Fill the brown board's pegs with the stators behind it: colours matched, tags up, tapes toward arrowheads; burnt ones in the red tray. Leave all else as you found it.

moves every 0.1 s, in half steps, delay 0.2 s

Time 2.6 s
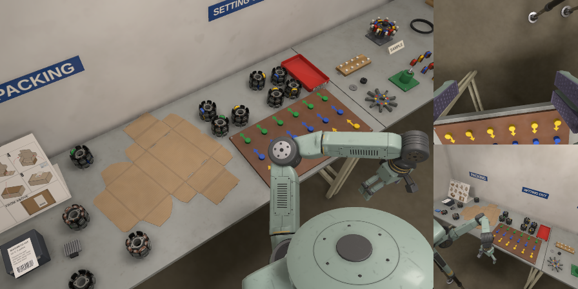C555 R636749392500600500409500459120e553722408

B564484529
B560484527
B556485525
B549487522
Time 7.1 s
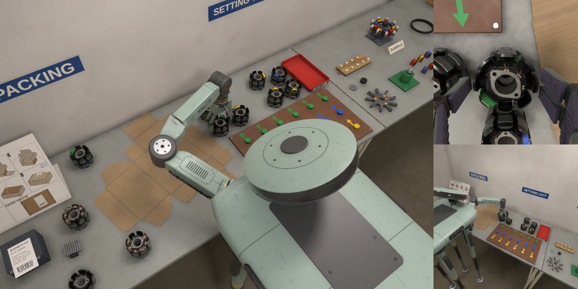C555 R505789488500600500415500447093e455737413

hold
R500500500500500500479
hold
hold
hold
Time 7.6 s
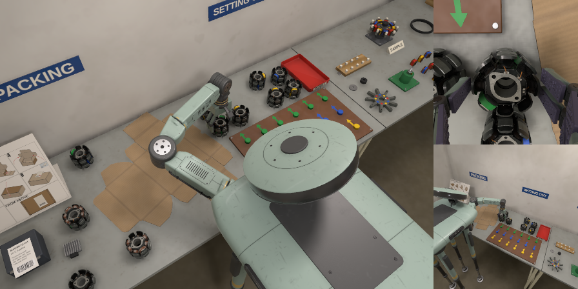C555 R506790487500600501415500447089e455737412

hold
hold
hold
hold
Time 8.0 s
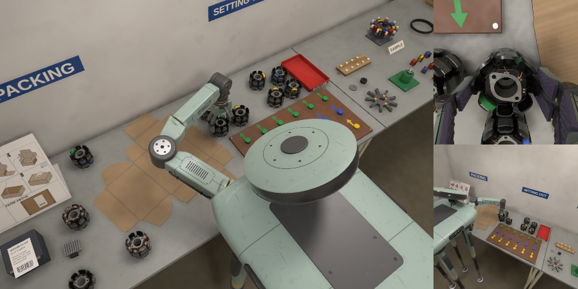C555 R506790487500600501415500447082e455737412

R500498500
R500482500
R501462501
R511446503500496500500
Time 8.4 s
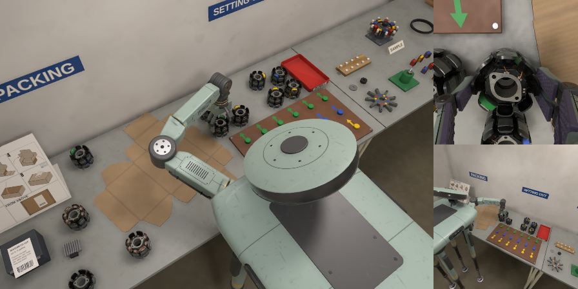C555 R506790487500600500415500447082e455737412

R526444505500492500500
R558458515500484500500
R592474520500476500500
R618486525500470500500
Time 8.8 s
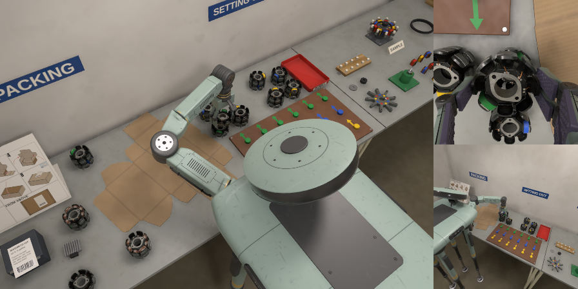C555 R509780489500600500418500443082e457732414

R625490526500466500500
R629492528500466500500
R631494529501466499500
R632498528501466499500
